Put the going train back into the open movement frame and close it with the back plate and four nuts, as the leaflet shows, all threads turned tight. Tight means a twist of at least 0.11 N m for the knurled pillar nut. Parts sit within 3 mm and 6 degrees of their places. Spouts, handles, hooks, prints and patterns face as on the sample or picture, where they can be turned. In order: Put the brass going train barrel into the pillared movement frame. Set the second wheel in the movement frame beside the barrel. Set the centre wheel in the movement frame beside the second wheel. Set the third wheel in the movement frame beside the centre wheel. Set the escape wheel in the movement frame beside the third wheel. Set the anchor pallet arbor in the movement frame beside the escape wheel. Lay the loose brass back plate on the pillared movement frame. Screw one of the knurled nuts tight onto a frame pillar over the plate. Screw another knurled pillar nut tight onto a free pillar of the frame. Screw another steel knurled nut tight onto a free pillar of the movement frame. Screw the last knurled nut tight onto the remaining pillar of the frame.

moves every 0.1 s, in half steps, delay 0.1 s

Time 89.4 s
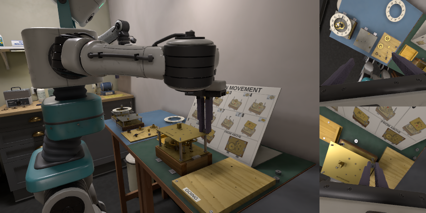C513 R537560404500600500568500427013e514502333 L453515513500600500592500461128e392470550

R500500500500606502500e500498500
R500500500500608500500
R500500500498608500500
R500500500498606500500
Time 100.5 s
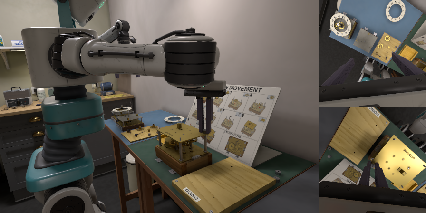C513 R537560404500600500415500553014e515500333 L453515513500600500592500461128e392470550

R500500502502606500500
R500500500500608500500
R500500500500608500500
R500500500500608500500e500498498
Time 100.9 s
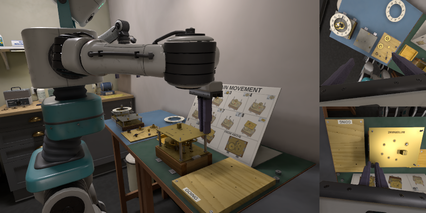C513 R537560404500600500474500597014e515501333 L453515513500600500592500461128e392470550

R500500500500608500500
R500500500500608500500
R500500500500608500500
R500500500500608500500
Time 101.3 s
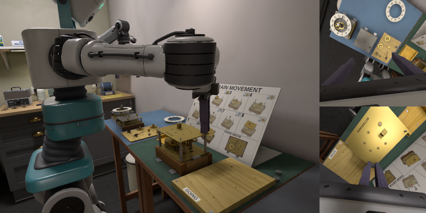C513 R537560404500600500554500584014e515501333 L453515513500600500592500461128e392470550

R500500500500608500500e500498500
R500500500500608500500
R500500500498608500500
R500500500498608500500
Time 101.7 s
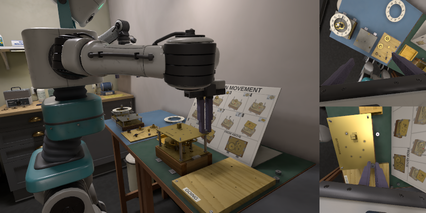C513 R537560404500600500598500517014e515501333 L453515513500600500592500461128e392470550

R500500500500608500500
R500500500500608500500e500496498
R498500500500608500500
R498500500500608500500
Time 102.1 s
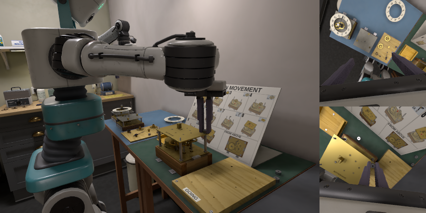C513 R537560404500600500579500439014e515501333 L453515513500600500592500461128e392470550

R498500500500608500500
R498500500500608500500
R498500500500608500500
R498500500500608502500e500498500
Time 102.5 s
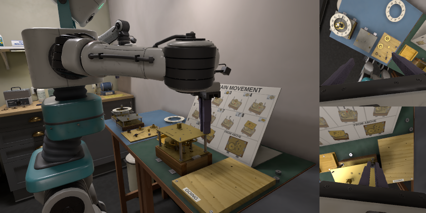C513 R537560404500600500509500400014e515502333 L453515513500600500592500461128e392470550

R498500500500608502500
R498500500500608500500
R498500500500608500500
R500500500500604500500
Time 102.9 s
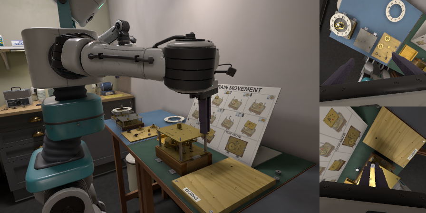C513 R537560404500600500433500426014e514502333 L453515513500600500592500461128e392470550

R500500500500578500500
R500500500500548500500e500496498
R500500498500524500500
hold
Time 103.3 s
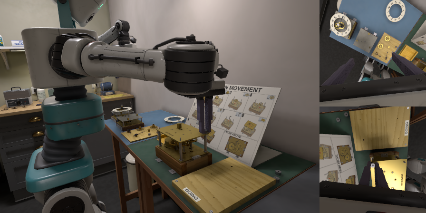C513 R537560405500600500403500475013e514503333 L453515513500600500592500461128e392470550

hold
R500500498500502502511
hold
hold
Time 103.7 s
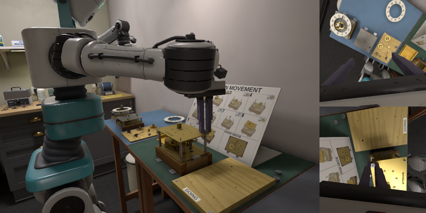C513 R537560405500600501402500478013e514503333 L453515513500600500592500461128e392470550

hold
hold
hold
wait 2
R500488500
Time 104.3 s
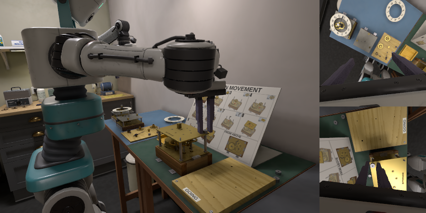C513 R537560404499600501402500478024e514503333 L453515513500600500592500461128e392470550

R500474500
R504456499500496498500
R509448496498488498500
R526460485498470500500
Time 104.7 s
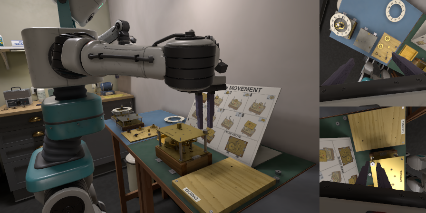C513 R537555404500600501403500477024e515501333 L453515513500600500592500461128e392470550

R544480473500452502500
R560492464500434500500
R571498457500420500500
R575500455500416500500
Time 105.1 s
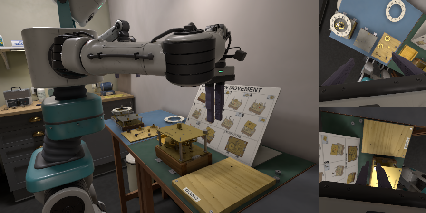C513 R546549399500600500416500445024e515499333 L453515513500600500592500461128e392470550

R575502455500414498500
R575502455500414498500e503492504
R575502455500414498500e506490509
R575508457500412498500e507494513
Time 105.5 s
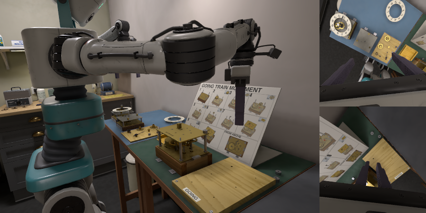C513 R562549388499600500466500406024e515498333 L453515513500600500592500461128e392470550

R575522457500414498500e510496518
R568546460500424498500
R557568466500436498500
R538588478500454498500
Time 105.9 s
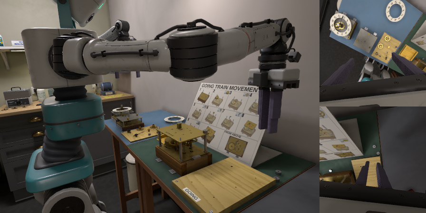C513 R580556378499600500534501406024e518499338 L453515513500600500592500461128e392470550

R522596489500474498500
R509594496500488498500
R502584500
R500560500
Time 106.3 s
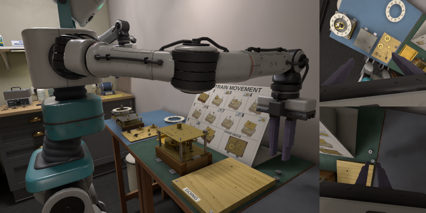C513 R584574375499600500550501413024e518504341 L453515513500600500592500461128e392470550

R500536500
R500516500
hold
R500500500
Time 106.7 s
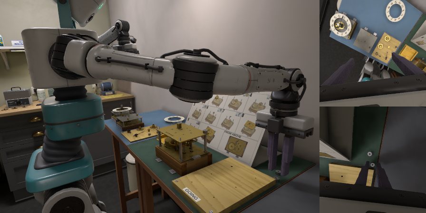C513 R584584375499600500550500413024e517508341 L453515513500600500592500461128e392470550

hold
hold
R500506500
R500514500
R500522500
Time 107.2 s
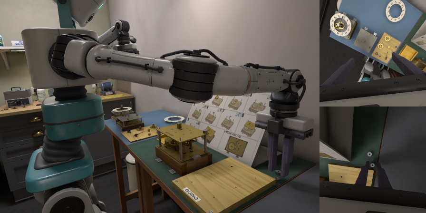C513 R584585375500600500550500413024e517508341 L453515513500600500592500461128e392470550

R500526500
R500522500
R500514500
hold
